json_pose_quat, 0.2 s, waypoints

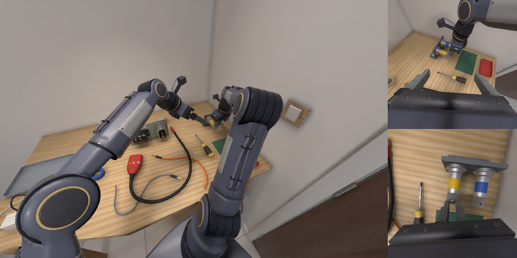R 351 -597 91, 23 -4 -97, -19 -98 0, 14. L 364 -401 257, -8 -71 -70, -99 10 0, 110. Camera 31 -63 594, 52 -53 -67, -72 -70 0
{"right": {"position": [0.351, -0.597, 0.091], "rotation": [0.010, 0.988, -0.093, 0.119], "gripper": 0.014}, "left": {"position": [0.364, -0.401, 0.257], "rotation": [0.290, 0.617, -0.684, 0.259], "gripper": 0.110}}

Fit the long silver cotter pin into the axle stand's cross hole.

{"right": {"position": [0.350, -0.596, 0.101], "gripper": 0.040}}
